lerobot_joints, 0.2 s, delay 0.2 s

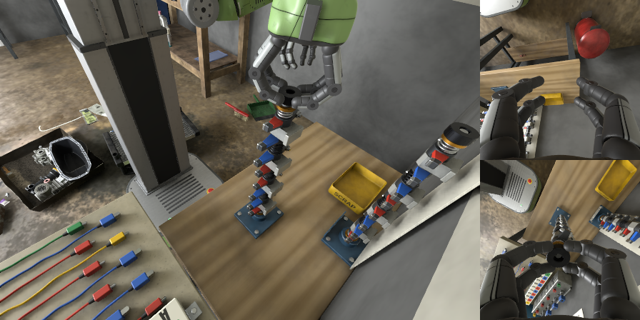R joints -24 16 78 14 54 -140 47, 552 10 1097, 0 0 -100, 86 52 0, 13, tips 19 -16 129, 18 13 131, -18 11 131, -18 -15 131. L joints 69 -32 45 97 74 -130 -116, 294 438 939, 44 -10 -89, 21 98 0, 50, tips 19 33 147, 18 -33 147, -18 -33 147, -18 33 147. Torso joints 810. Base. Camera 708 -250 1285, -46 48 -75, 68 74 5
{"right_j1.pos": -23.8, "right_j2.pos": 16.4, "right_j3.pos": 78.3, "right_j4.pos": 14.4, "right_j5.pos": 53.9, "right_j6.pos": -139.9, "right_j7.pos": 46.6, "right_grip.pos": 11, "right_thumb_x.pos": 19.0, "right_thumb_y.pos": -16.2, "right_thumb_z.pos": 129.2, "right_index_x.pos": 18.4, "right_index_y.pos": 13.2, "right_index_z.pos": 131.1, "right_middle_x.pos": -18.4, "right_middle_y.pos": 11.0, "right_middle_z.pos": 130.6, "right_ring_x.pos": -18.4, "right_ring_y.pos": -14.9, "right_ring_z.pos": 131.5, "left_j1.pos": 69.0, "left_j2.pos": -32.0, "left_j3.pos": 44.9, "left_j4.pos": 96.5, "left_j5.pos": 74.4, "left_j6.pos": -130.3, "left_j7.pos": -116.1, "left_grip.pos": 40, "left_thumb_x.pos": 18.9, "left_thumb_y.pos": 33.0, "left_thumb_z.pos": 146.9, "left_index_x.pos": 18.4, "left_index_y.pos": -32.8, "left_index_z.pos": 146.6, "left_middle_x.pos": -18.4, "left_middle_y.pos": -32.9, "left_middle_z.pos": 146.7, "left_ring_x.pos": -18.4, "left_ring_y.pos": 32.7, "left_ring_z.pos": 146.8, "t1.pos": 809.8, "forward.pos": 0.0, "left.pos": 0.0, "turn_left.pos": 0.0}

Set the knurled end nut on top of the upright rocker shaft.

{"right_j1.pos": -23.5, "right_j2.pos": 15.6, "right_j3.pos": 79.2, "right_j4.pos": 14.0, "right_j5.pos": 53.6, "right_j6.pos": -139.3, "right_j7.pos": 98.7, "right_grip.pos": 0, "right_thumb_x.pos": 18.5, "right_thumb_y.pos": -12.4, "right_thumb_z.pos": 126.7, "right_index_x.pos": 18.4, "right_index_y.pos": 3.2, "right_index_z.pos": 125.3, "right_middle_x.pos": -18.4, "right_middle_y.pos": 3.1, "right_middle_z.pos": 126.6, "right_ring_x.pos": -18.4, "right_ring_y.pos": -2.0, "right_ring_z.pos": 124.6, "left_j1.pos": 69.0, "left_j2.pos": -32.0, "left_j3.pos": 44.8, "left_j4.pos": 96.5, "left_j5.pos": 74.4, "left_j6.pos": -130.2, "left_j7.pos": -116.2, "left_grip.pos": 39, "left_thumb_x.pos": 18.9, "left_thumb_y.pos": 33.1, "left_thumb_z.pos": 146.9, "left_index_x.pos": 18.4, "left_index_y.pos": -32.6, "left_index_z.pos": 146.7, "left_middle_x.pos": -18.4, "left_middle_y.pos": -33.1, "left_middle_z.pos": 147.0, "left_ring_x.pos": -18.4, "left_ring_y.pos": 32.9, "left_ring_z.pos": 146.9, "t1.pos": 810.0, "forward.pos": 0.0, "left.pos": 0.1, "turn_left.pos": 0.0}
